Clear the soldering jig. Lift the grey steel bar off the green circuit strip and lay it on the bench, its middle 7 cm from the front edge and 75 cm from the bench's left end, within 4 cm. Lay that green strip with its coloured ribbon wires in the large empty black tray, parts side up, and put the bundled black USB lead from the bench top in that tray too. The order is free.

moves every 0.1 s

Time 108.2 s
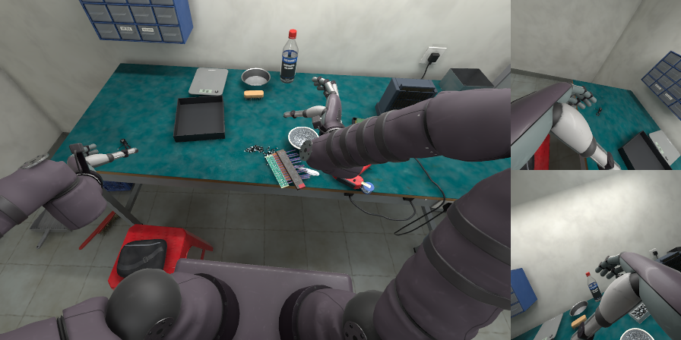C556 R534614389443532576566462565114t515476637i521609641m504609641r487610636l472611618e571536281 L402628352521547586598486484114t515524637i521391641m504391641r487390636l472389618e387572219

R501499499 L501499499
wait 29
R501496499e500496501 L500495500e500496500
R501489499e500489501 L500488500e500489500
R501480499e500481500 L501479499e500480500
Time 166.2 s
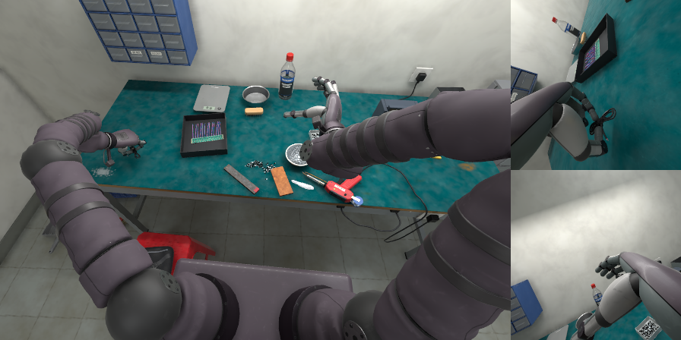C555 R529609393442532575565462566114t515476637i521609641m504609641r487610636l472611618e568532285 L363700417478593531421502439003t516473622i517446623m507464571r491466562l478466555e391595323

L551474512500501500500
L555480512500502500500
L558487513
L560493514500502500500
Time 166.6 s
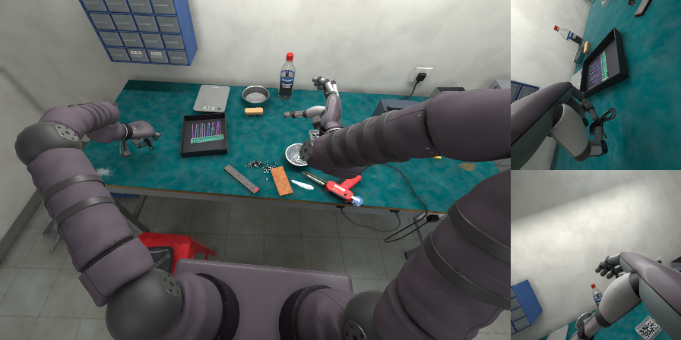C555 R529609393442532575565462566114t515476637i521609641m504609641r487610636l472611618e568532285 L381693422479593531420502440003t516473622i517446623m507464571r491466562l478466555e397585325

L561496515500502500500
L561498515
L561498514500502500500
L561498514
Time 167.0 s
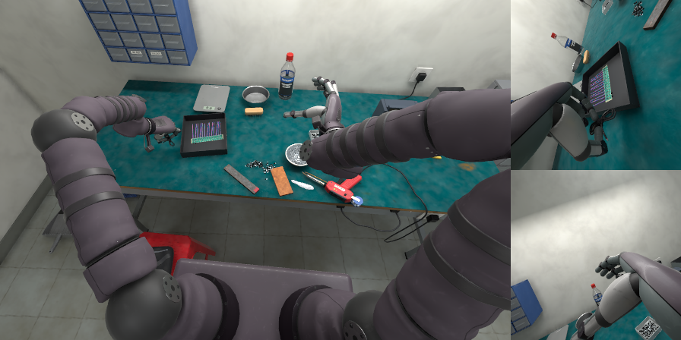C555 R529609393442532575565462566114t515476637i521609641m504609641r487610636l472611618e568532285 L400693427479593531419502441003t516473622i517446623m507464571r491466562l478466555e405581330

L561498514500502500500
L561499514e536497517
L561500514501502500500
L559504514
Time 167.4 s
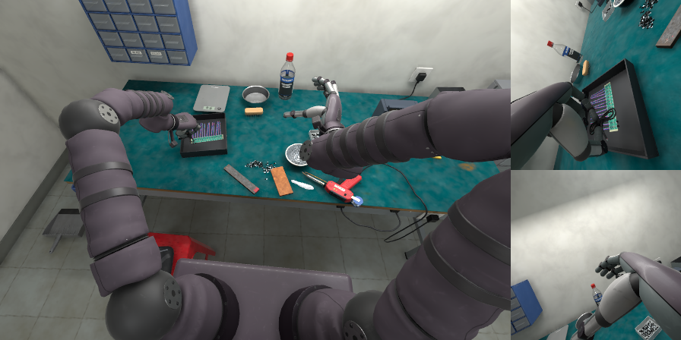C555 R529609393442532575565462566114t515476637i521609641m504609641r487610636l472611618e568532285 L421693432480593531418502443003t516473622i517446623m507464571r491466562l478466555e416580336

L550517512
L539532509500501500500
L523541506
L512543502
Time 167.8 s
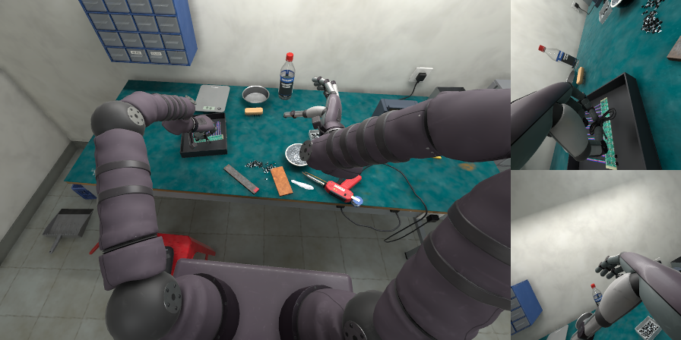C555 R529609392442532575565462566114t515476637i521609641m504609641r487610636l472611618e567532285 L437700437481593532417502444003t516473622i517446623m507464571r491466562l478466555e424587341

L503535500
L501525499
L500513499m500500499r500500499
hold
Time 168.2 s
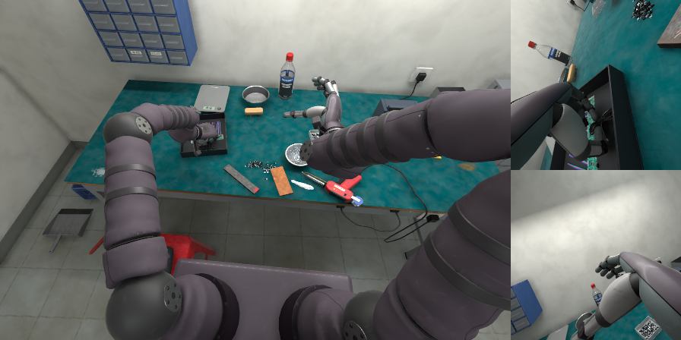C556 R536610393443532575565462566114t515476637i521609641m504609641r487610636l472611618e574533286 L446714438481593532417502445003t516473622i517446623m507464571r491466562l478466555e430598345

hold
hold
hold
hold
Li500504498
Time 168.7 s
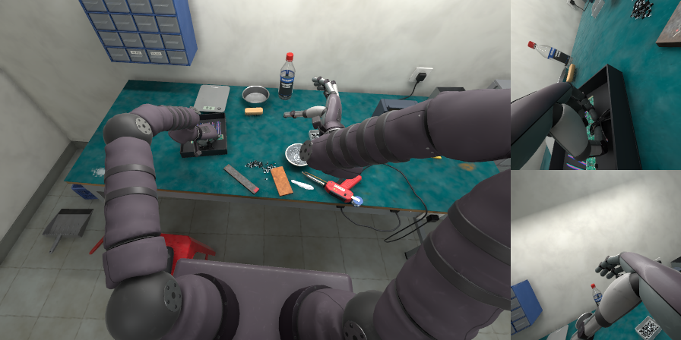C555 R529609392442532575565462566114t515476637i521609641m504609641r487610636l472611618e567532285 L439713437481593532417502444003t516473622i517446623m507464570r491466561l478466555e424596343

Li500502499
Lt500501500i500499500
Lt500503500i500497500
Lt500505501i500495500
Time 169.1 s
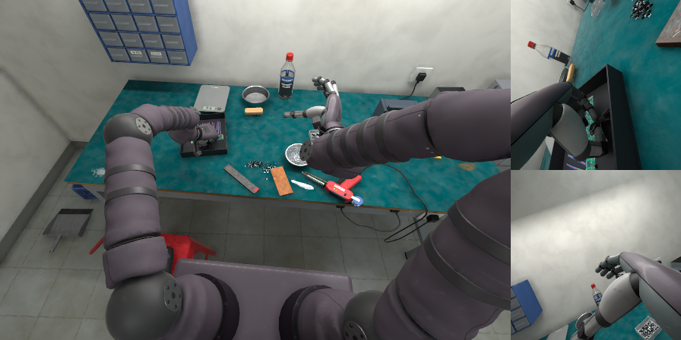C555 R529609392442532575565462566114t515476637i521609641m504609641r487610636l472611618e567532285 L439713437481593532417502444006t516475622i517444623m507464570r491466561l478466555e424596343

Lt499507500i499492500m500501503r500501503l500501502
Lt499504500i499494500m500501506r500501505l500502505
Lt499500499m500501507r500501506l500502505
Lt500498500m500500506r500501505l500501504
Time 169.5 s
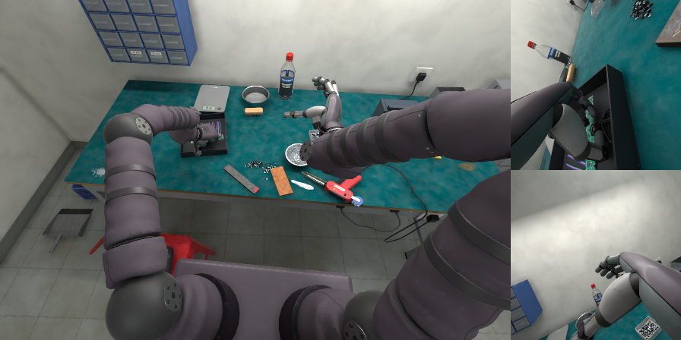C555 R529609392442532575565462566114t515476637i521609641m504609641r487610636l472611618e568531285 L439713437481593532417502444013t515480622i516437623m507465576r491467566l478468560e424596343

L500494499i500501499r500501504l500500503
L500485499m500500502
L500472499
L500460499t500502500i500498500m500500501
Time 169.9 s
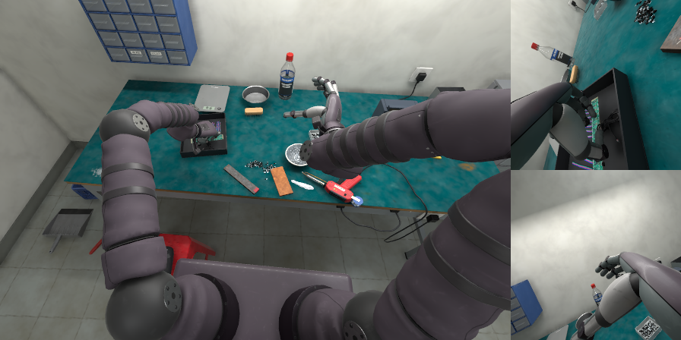C556 R536610394443532575565462566114t515476637i521609641m504609641r487610636l472611618e574533286 L446710438481593532417502445011t515478622i516438623m507465579r491468570l478468562e430594344

L498451496t499512501i499486503
L492445490t499517508i499484508
L484448479i499486508
L475457468t498507506i500494505e484456474
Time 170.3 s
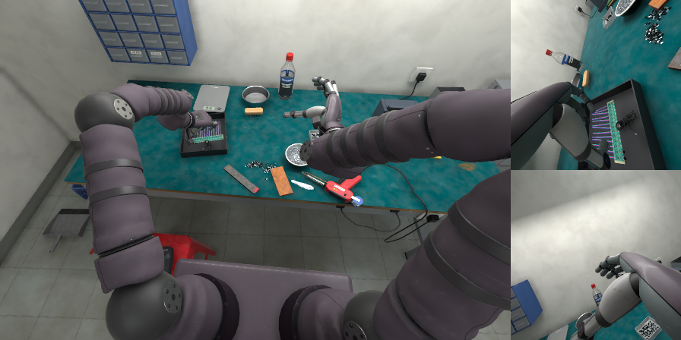C556 R536610394442532575565462566114t515476637i521609641m504609641r487610636l472611618e574533286 L443692436481593533417502445035t515493629i515422630m507465580r491468570l478468562e429579339

L468467460t498502502e476462470
L465473456
L464477456
L466479457t502500500
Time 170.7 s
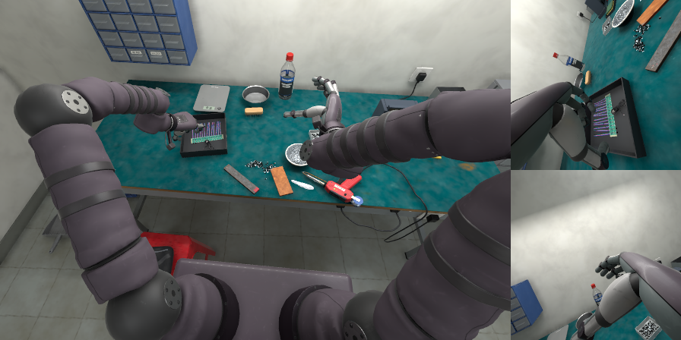C555 R529609392442532575565462566114t515476637i521609641m504609641r487610636l472611618e568531285 L424680418481593533417502444038t513495631i515420631m507465580r491468570l478468562e413565326

L470483462
L476486469
L485490479
hold
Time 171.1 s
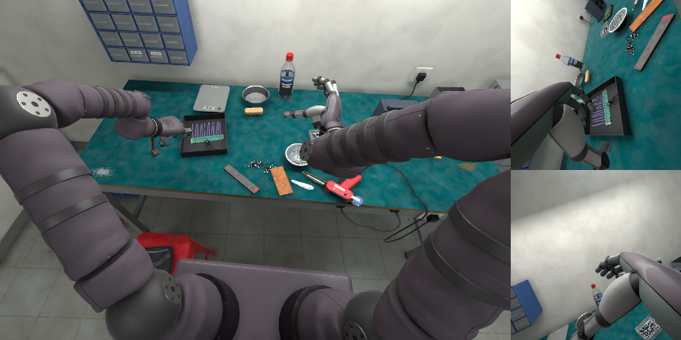C555 R529609393442532575565462566114t515476637i521609641m504609641r487610636l472611618e568531285 L416675408481593533417502445038t515495631i515420631m507465580r491468570l478468562e406559316

hold
hold
hold
hold
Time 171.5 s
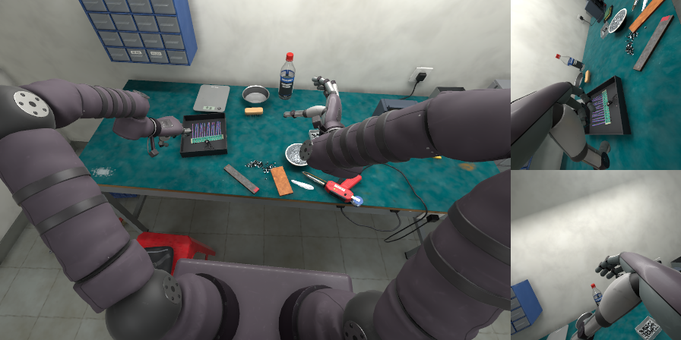C555 R529609393442532575565462566114t515476637i521609641m504609641r487610636l472611618e568531285 L416675408481593532417502444038t515495631i515420631m507465580r491468570l478468562e406558315

hold
L500499499
hold
hold
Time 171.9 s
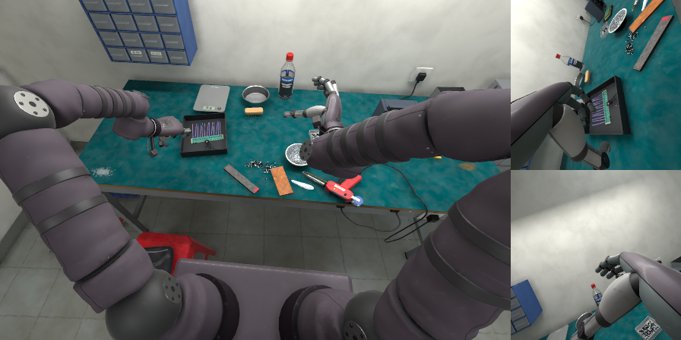C555 R529609393442532575565462566114t515476637i521609641m504609641r487610636l472611618e568531285 L416675408481593532417502444038t515495631i515420631m507465580r491468570l478468562e406558315

hold
hold
hold
hold
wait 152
done
